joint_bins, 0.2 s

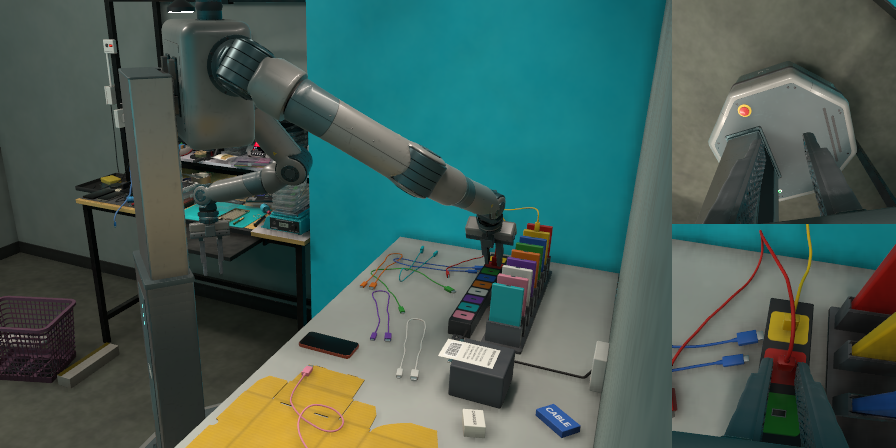R joints 55 34 -81 59 83 -34 -21, 778 -253 882, 42 35 -84, 64 -77 0, 24. L joints 40 -11 143 112 152 81 124, 85 328 736, -4 -23 -97, 99 -16 0, 40. Torso joints 939. Base. Camera -314 -1580 1605, 38 86 -35, 91 -41 0

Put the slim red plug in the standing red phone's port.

133 141 125 151 118 121 147 47 128 128 128 128 128 128 128 80 128 128 128 128
